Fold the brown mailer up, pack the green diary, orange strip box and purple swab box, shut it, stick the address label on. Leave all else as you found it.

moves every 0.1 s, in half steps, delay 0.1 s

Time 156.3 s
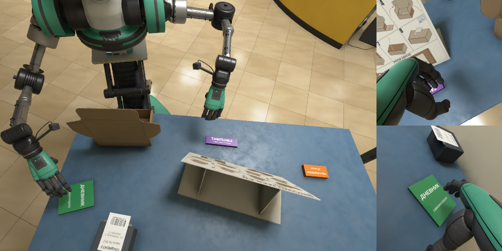C559 R387698303503600497551496414096t515475616i521617618m504618618r487618615l471617593e338669399 L526678374487598516514486598032t515476624i521429625m504429625r487429622l472427609e545630474

R556496432501544503500i500496503m500495503r500496503l501495504
R545508443501538503500t500503502i500498501r500498501l500496503
R528530464499524502500t500502501i500493502m500496501l500499501
R512546486t500496497i500499500m500499500
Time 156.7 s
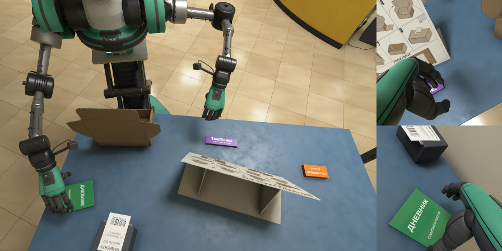C559 R396700291501600499527498404096t515481619i521612621m504613621r487614617l472611597e353664391 L526678374487598516514486598032t515476624i521429625m504429625r487429622l472427609e545630474

R502536496t501500500
R498512499498502499500t500509503i500497502m500498501
R500500500t500499500i500501500m500501501
Rt500502500i500498500m500500501
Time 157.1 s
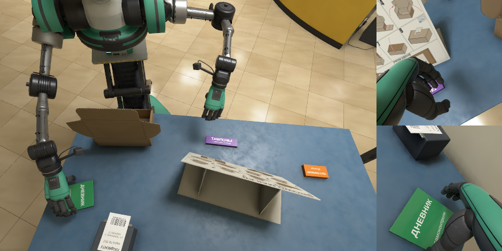C559 R397705291501600498526498403096t515484620i521610622m504612622r487614617l472611598e354665392 L526678374487598516514486598032t515476624i521429625m504429625r487429622l472427609e545630474

Rt500497499i500503499m500502500
Ri500502499
R500502500
R498506499
R496508498501502503500
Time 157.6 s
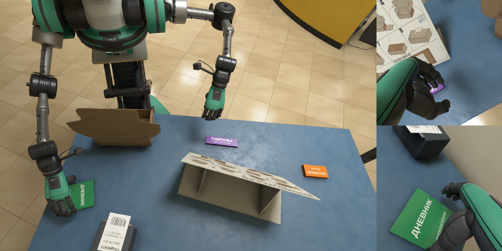C559 R397706291501600498526498403096t515481619i521613620m504614622r487614617l472611598e354665392 L526678374487598516514486598032t515476624i521429625m504429625r487429622l472427609e545630474

R496510498
R498510499500502500500
R499512502
R499510502
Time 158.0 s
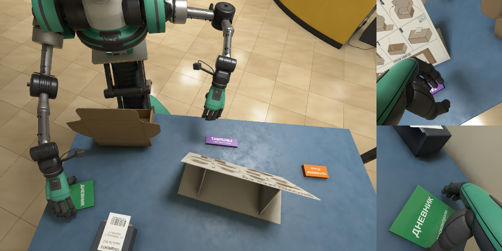C559 R396708291500600498524498403096t515481619i521613620m504614622r487614617l472611598e355666392 L526678374487598516514486598032t515476624i521429625m504429625r487429622l472427609e545630474

R500510500
R500512500
R500512500
R498512499
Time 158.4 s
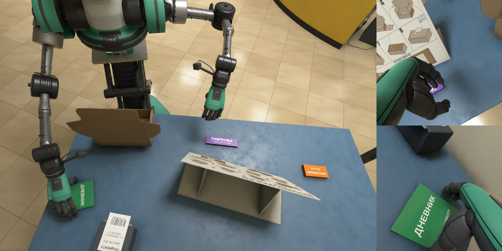C559 R396711291500600498524498403096t515481619i521613620m504614622r487614617l472611598e355666392 L526678374487598516514486598032t515476624i521429625m504429625r487429622l472427609e545630474

R500510500
R499510502
R499512502
R500498500
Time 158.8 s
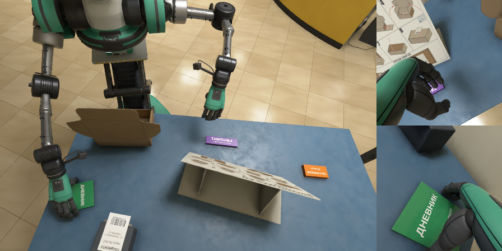C559 R396712290501600497524497403096t515481619i521613620m504614621r487614617l472611598e356667392 L526678374487598516514486598032t515476624i521429625m504429625r487429622l472427609e545630474

R500498500m500499500
hold
hold
hold
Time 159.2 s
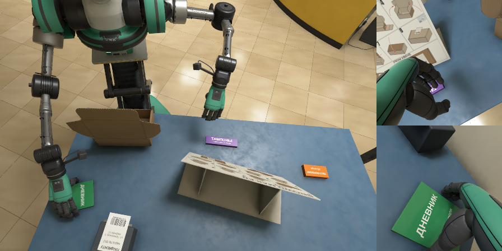C559 R396712290500600498524498403096t515481619i521613620m504613621r487614617l472611598e356666392 L526678374487598516514486598032t515476624i521429625m504429625r487429622l472427609e545630474

hold
Rt500503501i500498501m500498501r500499501l500493505
Rt500508504i500493504m500492504r500493504l500489507
Rt500511505i500489505m500488504r500488504l500487508
Rt500511504i500488504m500488503r500488503
R497504501t500500499i500490502m500488502r500490501l500498501
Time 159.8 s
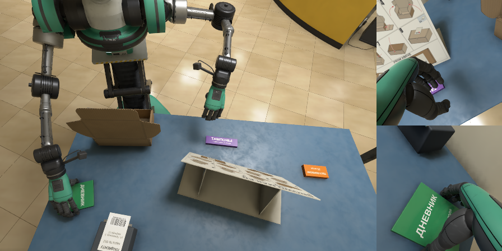C559 R396711290501600498524498403096t515487622i521605624m504607624r487605621l472599605e356666392 L526678374487598516514486598032t515476624i521429625m504429625r487429622l472427609e545630474

Rt500497499i500504499m500493501r500500501l501498501
Rr500502500
Rm500494501
Rt500501500
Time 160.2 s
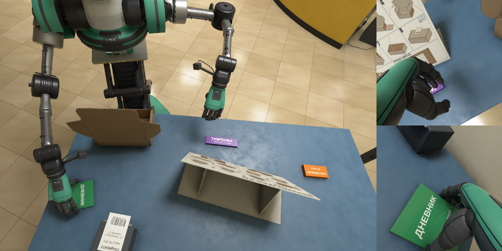C559 R396711290501600497524497403096t515483621i521608623m504603625r487603622l473596607e356666392 L526678374487598516514486598032t515476624i521429625m504429625r487429622l472427609e545630474

hold
Rt500507502i500496501m500498500r500499500l500503499
Rt500512504i500493502m500497500
Rt500516505i500492503m500495501r500498501
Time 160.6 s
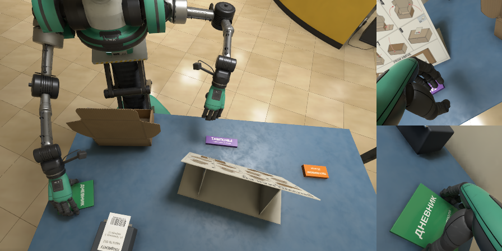C559 R396711290501600497524497403096t515485622i521605624m504603625r487603621l473596606e356666392 L526678374487598516514486598032t515476624i521429625m504429625r487429622l472427609e545630474

Rt500516504i500494502m500493501r500498501
Rt500516504i500493502m500491501l499501500
hold
hold
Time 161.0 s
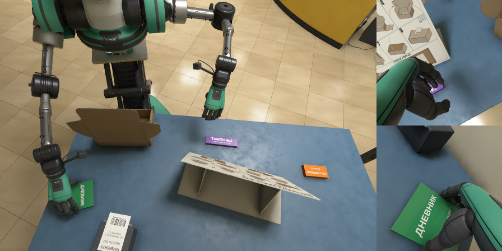C559 R396711290500600498524498403096t515487623i521603625m504603625r487603622l472597606e356666392 L526678374487598516514486598032t515476624i521429625m504429625r487429622l472427609e545630474

R499500502
R499492502
R498478499
R499462497
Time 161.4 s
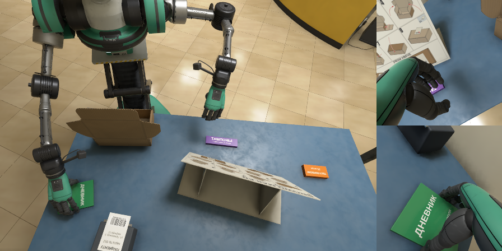C559 R396709290500600498524498403096t515487623i521603625m504602625r487603622l472598606e355666392 L526678374487598516514486598032t515476624i521429625m504429625r487429622l472427609e545630474

R500450500
R502444501
R500460500
R500484500
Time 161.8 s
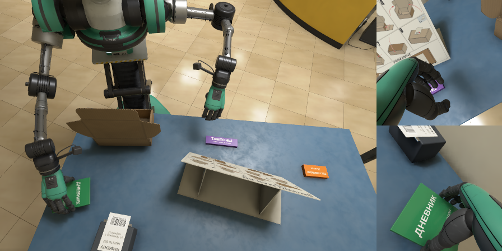C559 R396700290500600498524498403096t515487623i521603625m504602625r487603622l472598606e354664391 L526678374487598516514486598032t515476624i521429625m504429625r487429622l472427609e545630474

hold
hold
R468488532500484500500
R436476563500468500500
R417472577500460500500
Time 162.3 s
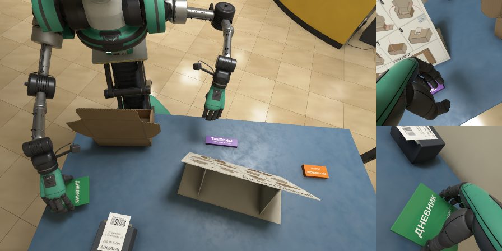C559 R392698295500600498531498405096t515487623i521603625m504602625r487603622l472598606e346667395 L526678374487598516514486598032t515476624i521429625m504429625r487429622l472427609e545630474

R421472578503458499500
R427472580503458499500
R436474584502460501500
R446474590502460501500t499514504m500491501
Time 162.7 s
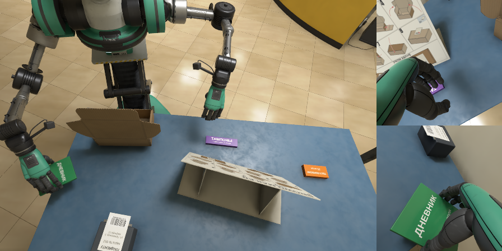C559 R376692311501600498558498419096t515487623i521603625m504602625r487603622l472598606e327668406 L526678374487598516514486598032t515476624i521429625m504429625r487429622l472427609e545630474

R455476594503462499500
R466478601503462499500
R475480604503462499500
R482480607503462499500
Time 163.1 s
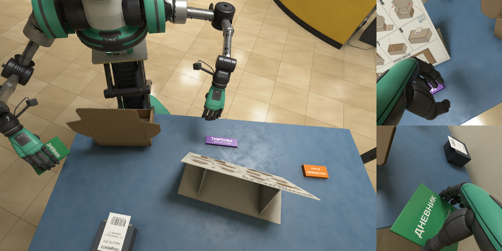C559 R368687331501600498578498438096t515487623i521603625m504602625r487603622l472598606e313667419 L526678374487598516514486598032t515476624i521429625m504429625r487429622l472427609e545630474

R491480607504464502500
R506482604504464502500
R521486597503464499500
R539488585503466499500
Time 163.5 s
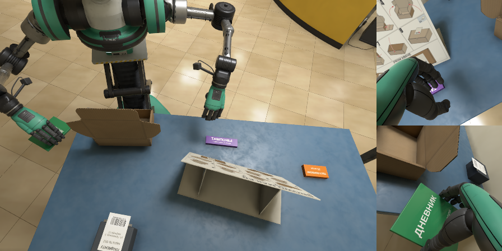C559 R367683353501600498592498460096t515487623i521603625m504602625r487603622l472598606e306664431 L526678374487598516514486598032t515476624i521429625m504429625r487429622l472427609e545630474

R557490577502468501500
R574494567502470501500
R588496559503472499500
R596496545503474499500
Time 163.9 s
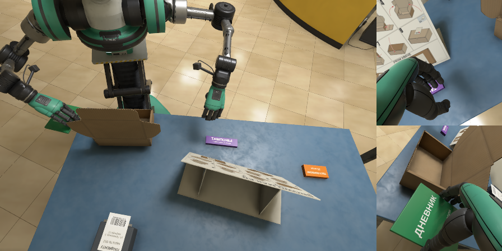C559 R378682367501600499598499480096t515487623i521603625m504602625r487603622l472598606e306665431 L526678374487598516514486598032t515476624i521429625m504429625r487429622l472427609e545630474

R601498534501480498500
R604500520501484498500
R606502510501488498500
R608502499498492499500
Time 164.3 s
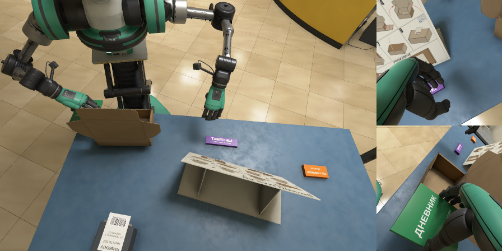C559 R402682375501600500600499497096t515487623i521603625m504602625r487603622l472598606e319671416 L526678374487598516514486598032t515476624i521429625m504429625r487429622l472427609e545630474

R610504490498496499500t498514504i499494502r501499500
R607506485499498497500e592522453
R598510481499498497500
R580522474
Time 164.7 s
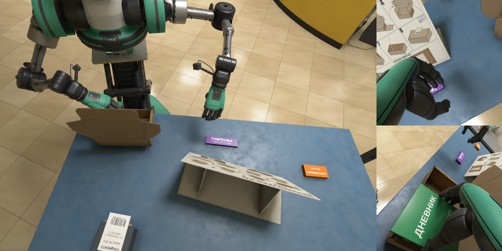C559 R425684373501600500600499500096t514486622i521602625m504602625r488603622l472598606e338675405 L526678374487598516514486598032t515476624i521429625m504429625r487429622l472427609e545630474

R557530467
R529522477
R508508490
R501500498
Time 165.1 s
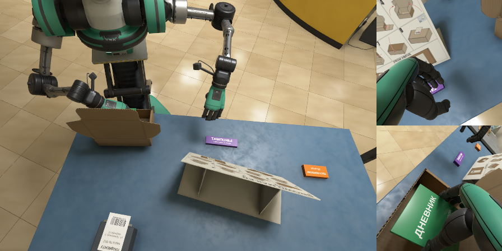C559 R435688368501600500600499501096t514486622i521602625m504602625r488602622l472598606e345675403 L526678374487598516514486598032t515476624i521429625m504429625r487429622l472427609e545630474

hold
R500500500t501514504r499499500
R502508496
R500518494501500498500
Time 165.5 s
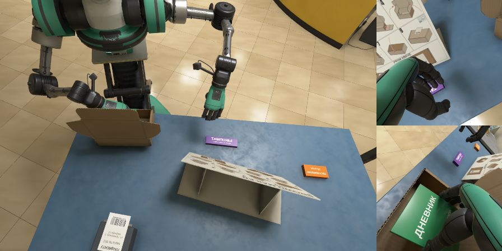C559 R435688368502600499600498500096t515486622i521602625m504602625r487602622l472598606e345675403 L526678374487598516514486598032t515476624i521429625m504429625r487429622l472427609e545630474

R502534496
R501546498
R500556500
R500560500
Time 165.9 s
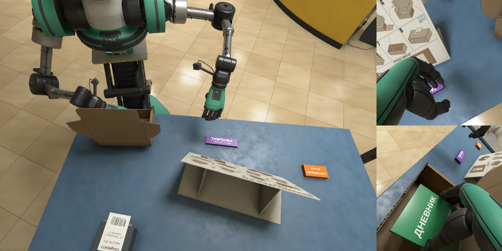C559 R435697367503600500600497500096t515486622i520602625m504601625r487602622l472598606e344678406 L526678374487598516514486598032t515476624i521429625m504429625r487429622l472427609e545630474

R499556502
R499548502
R498536499t498514504i501495502r500499500
R498526499
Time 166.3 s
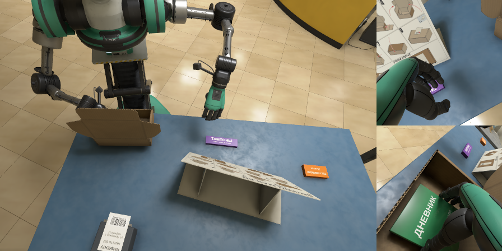C559 R435708367503600500600497500096t515486622i520602625m504601625r487602622l472598606e343680410 L526678374487598516514486598032t515476624i521429625m504429625r487429622l472427609e545630474

R500512500
hold
hold
R500502500t500511504i500497501m500495501r500499500
Rt500504501i500499500m500498500
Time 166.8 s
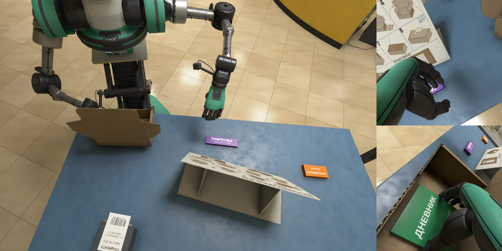C559 R435710367503600500600497500096t514485622i521601626m504601626r487601622l472598606e343681410 L526678374487598516514486598032t515476624i521429625m504429625r487429622l472427609e545630474

Rt500499500i500501500m500501500r500501500
Ri500502500m500502500r500502500l500501499
Rt500499500i500503499m500502500r500503500l500502499
Rt500498499i500503499m500503500r500503500l500503499
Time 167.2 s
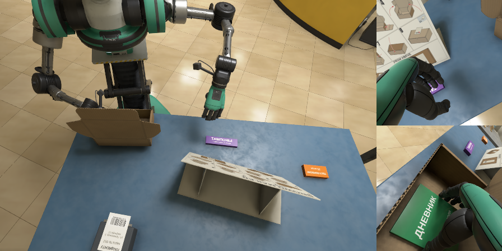C559 R435710367503600500600497500096t514483621i521603625m504602626r487603622l472598606e343681410 L526678374487598516514486598032t515476624i521429625m504429625r487429622l472427609e545630474

Rt500496497i500506497m500508497r500508498l500506497
Ri500507496m500513495r500509496l501507496
Ri500506497m500510496l501506496
Rt501500500i500506496m500504498l501504497
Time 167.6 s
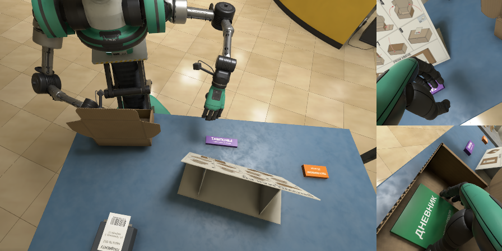C559 R435711367503600500600497500096t514479618i521607624m504614621r487612619l472606601e343681410 L526678374487598516514486598032t515476624i521429625m504429625r487429622l472427609e545630474

Rt500502501i500506497m500499500r501502499l500504497
Rt499500500i500505497l498507495
Rt501500500i500505497
Rt501500500i500504497l499504497
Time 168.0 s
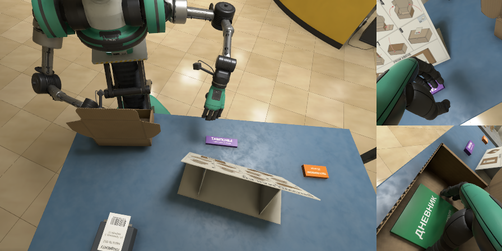C559 R435711367502600500600498500096t514480619i521609623m504613621r488614618l472608600e343681410 L526678374487598516514486598032t515476624i521429625m504429625r487429622l472427609e545630474

Ri500504497l499503498
Ri500504497
Rl500502498
hold
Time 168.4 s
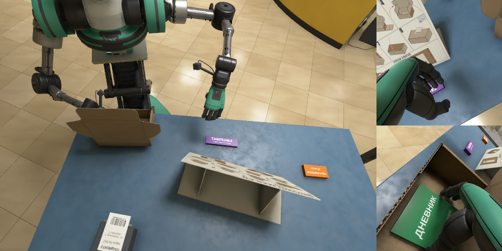C559 R435711367503600500600497500096t515481619i521609623m504613621r488614618l472611597e343681410 L526678374487598516514486598032t515476624i521429625m504429625r487429622l472427609e545630474

hold
hold
hold
Rl500500501
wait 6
R499496502
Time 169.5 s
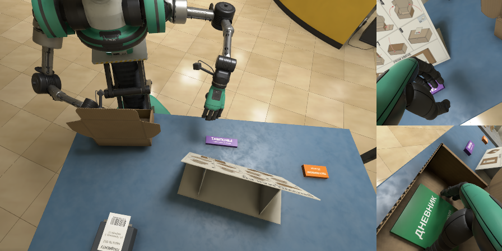C559 R435711367503600500600497500096t515481619i521609623m504613621r488614618l472611598e343681410 L526678374487598516514486598032t515476624i521429625m504429625r487429622l472427609e545630474

R499476502
R500452500
R500432500
R499420502
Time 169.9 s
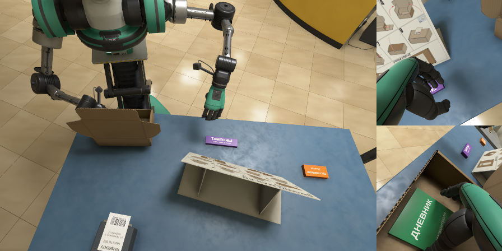C559 R435702367503600500600497500096t515481619i521609623m504613621r488614618l472611598e343679408 L526678374487598516514486598032t515476624i521429625m504429625r487429622l472427609e545630474

R490416504503502499500
R480420507503506499500
R457432511505512498500
R433444516508516497500
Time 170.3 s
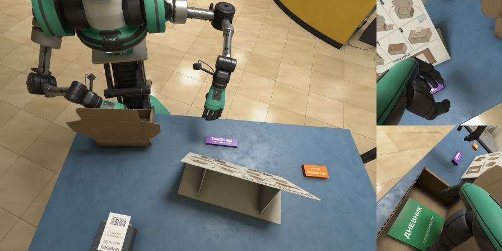C559 R431685368504600501600496496096t515481619i520609623m504613621r488614618l472611598e340675404 L526678374487598516514486598032t515476624i521429625m504429625r487429622l472427609e545630474

R414454521513520494500
R405458522513522494500e429494542
R402460523513524494500
R405462522513524494500
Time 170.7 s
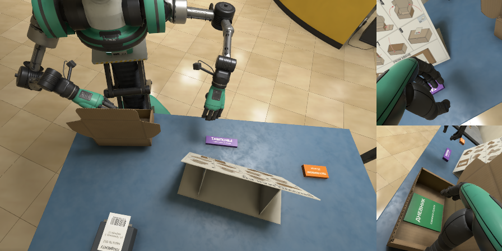C559 R411675373509599508598492479096t515481619i520609623m504613621r488614618l472611598e325673413 L526678374487598516514486598032t515476624i521429625m504429625r487429622l472427609e545630474

R404466517512526496500
R405472511512526498500
R404480502511528500500e450482560
R405488494510530502500e463490559
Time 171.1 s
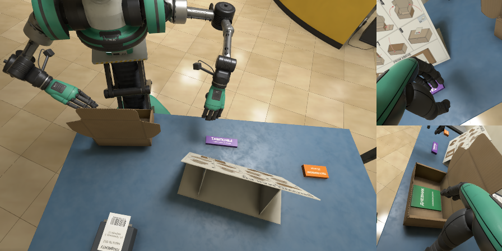C559 R394669376514598512592492463096t515481619i520609623m504613621r488614618l472611598e314670423 L526678374487598516514486598032t515476624i521429625m504429625r487429622l472427609e545630474

R406496486509534506500e471494555
R405504479510536508500e480494548
R404514470509536510500
R405520462506538511500
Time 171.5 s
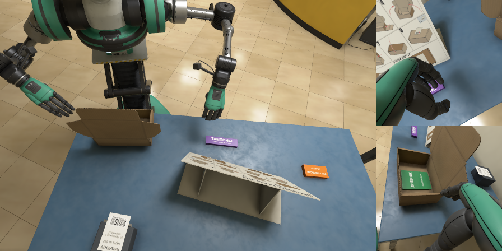C559 R372669372514598515578498438096t515481619i520609623m504613621r488614618l472611598e307668437 L526678374487598515514486598032t515476624i521429625m504429625r487429622l472427609e545630474

R407526458506540513500
R408528454505542515500
R407530454505542515500
R412528456504538512500
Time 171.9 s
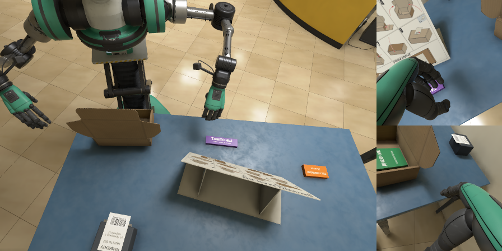C559 R352675363510598515556507417096t515481619i520609623m504613621r488614618l472611598e305667442 L526678374487598516514486598032t515476624i521429625m504429625r487429622l472427609e545630474

R444518473503524510500
R479508489
R496504498499502502500
hold
